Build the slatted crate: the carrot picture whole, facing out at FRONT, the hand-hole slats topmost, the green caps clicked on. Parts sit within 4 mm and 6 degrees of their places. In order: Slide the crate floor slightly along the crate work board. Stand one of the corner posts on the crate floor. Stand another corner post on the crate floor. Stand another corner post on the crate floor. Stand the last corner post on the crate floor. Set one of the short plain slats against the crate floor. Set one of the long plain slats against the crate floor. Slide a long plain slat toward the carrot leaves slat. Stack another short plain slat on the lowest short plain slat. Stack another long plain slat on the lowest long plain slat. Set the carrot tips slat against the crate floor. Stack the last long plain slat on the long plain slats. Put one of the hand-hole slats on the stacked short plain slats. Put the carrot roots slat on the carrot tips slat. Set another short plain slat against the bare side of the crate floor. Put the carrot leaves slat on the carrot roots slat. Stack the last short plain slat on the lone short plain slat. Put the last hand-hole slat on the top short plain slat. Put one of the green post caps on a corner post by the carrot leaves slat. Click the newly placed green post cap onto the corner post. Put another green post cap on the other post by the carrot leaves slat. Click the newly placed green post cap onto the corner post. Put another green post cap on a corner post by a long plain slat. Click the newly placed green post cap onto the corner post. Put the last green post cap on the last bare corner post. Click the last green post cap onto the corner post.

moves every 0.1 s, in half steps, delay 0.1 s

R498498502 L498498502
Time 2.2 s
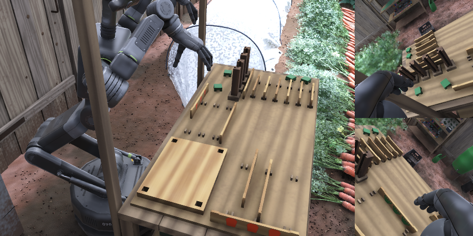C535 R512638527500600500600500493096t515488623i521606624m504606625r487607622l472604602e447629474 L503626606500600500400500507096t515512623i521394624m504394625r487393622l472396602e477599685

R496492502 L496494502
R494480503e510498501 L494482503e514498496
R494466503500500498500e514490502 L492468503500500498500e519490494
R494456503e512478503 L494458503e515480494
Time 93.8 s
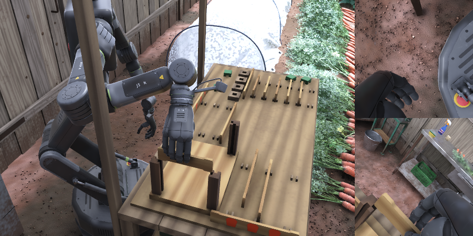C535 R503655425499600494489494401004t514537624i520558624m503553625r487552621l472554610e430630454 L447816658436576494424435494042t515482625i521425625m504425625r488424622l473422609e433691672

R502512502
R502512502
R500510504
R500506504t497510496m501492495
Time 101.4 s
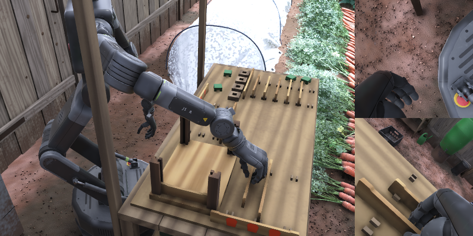C535 R556693446500600500598500479004t515536625i521557626m504555626r487552622l473553610e463609461 L447816658435576494424435494042t515482625i521425625m504425625r488424622l473422609e433691672

Ri500491497
hold
Ri499491497
hold
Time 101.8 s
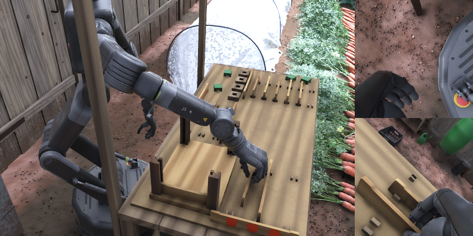C535 R556693446500600500598500479003t516538624i522557626m504555625r488552622l473552610e463609461 L447816658435576494424435494042t515482625i521425625m504425625r488424622l473422609e433691672

hold
R500480502
R500462502
R498442502
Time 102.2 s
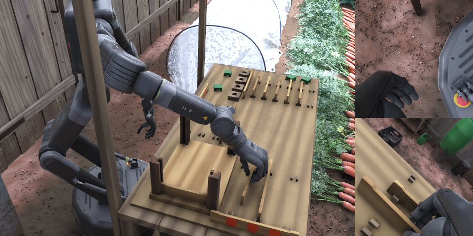C535 R556691446500600500598500479003t516538624i521557626m504555625r488551622l473552610e463609460 L447816658435576494424435494042t515482625i521425625m504425625r488424622l473422609e433691672

R498424502
R498412504
R494406505
R483406506
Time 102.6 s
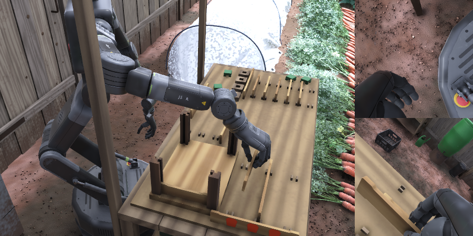C535 R556674446500600500598500479003t516538624i521557626m504555625r488551622l473552610e457609458 L447816658435576494424435494042t515482625i521425625m504425625r488424622l473422609e433691672

R467408510500498500500
R445418516e454596487
R424432523500498500500e458620499
R406454523e457618509
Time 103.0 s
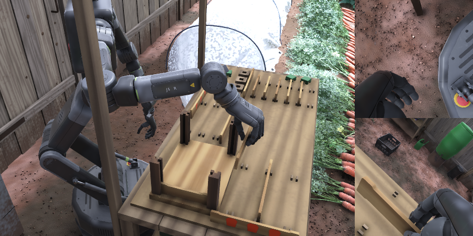C535 R547656449501600500598499480003t516538624i521557626m504555625r488551622l473552610e447621455 L447816658435576494424435494042t515482625i521425625m504425625r488424622l473422609e434691672

R392468526500498500500e452610517
R384478527498498500500e448594522
R382482527498498498500e446578524
R382486527e449570526
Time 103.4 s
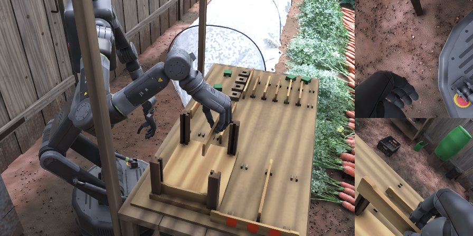C535 R523649454503600499598496481003t516538624i521557626m504555625r488551622l473552610e437645459 L447816658436576494424435494042t515482625i521425625m504425625r488424622l473422609e434691672

R386488527e453556525
R400490525500498502500i500490496m500498499r500497498e446534518
R420496523500498500500e437514511
R445514516e435508511
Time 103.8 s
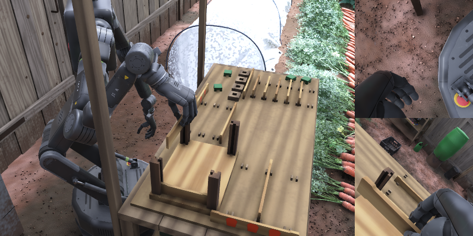C535 R500647459505600499598495481003t516538624i521557626m504555625r488551621l473552610e426658464 L447816658436576494424435494042t515482625i521425625m504425625r488424622l473422609e434691672

R467530512500498502500e439506513
R487534508e449502512
R496530504e467504510
R502518502
